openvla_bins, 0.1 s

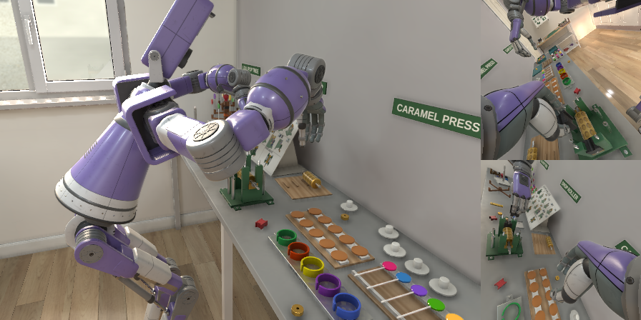R 179 -56 933, -1 94 35, 43 -31 84, 38, tips 15 20 124, 21 73 125, 4 73 126, -13 74 122. L 24 -92 1257, -1 94 35, -41 -32 86, 20, tips 15 -27 124, 21 -62 126, 4 -63 125, -13 -55 122. Base. Camera 592, 1 -94 -35

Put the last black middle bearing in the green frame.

128 128 128 128 128 128 102 128 128 128 128 128 128 128 128 128 128 128 128 128 128 128 128 128 128 13 128 128 128 128 128 128 128 128 128 128 128 128 127 121 126
